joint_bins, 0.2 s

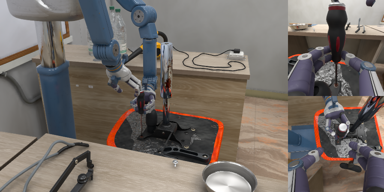R joints 119 36 119 61 -15 -90, 405 -216 892, 7 52 -85, 100 -5 6, 59, tips 0 -38 145, 12 38 146, -12 38 146. L joints 61 -15 56 112 -74 -91, 433 -142 779, 16 -98 -12, -99 -16 -5, 18, tips 0 19 145, 12 -17 147, -12 -15 147. Torso joints 839. Camera 831 -1193 1364, -31 85 -42, 94 34 -2

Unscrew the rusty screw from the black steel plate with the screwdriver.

112 153 131 188 106 68 120 128 128 128 128 128 128 128 128 128 128 128 128 128 128 128 5 128 128 128 128 128 128 128 128 128 128
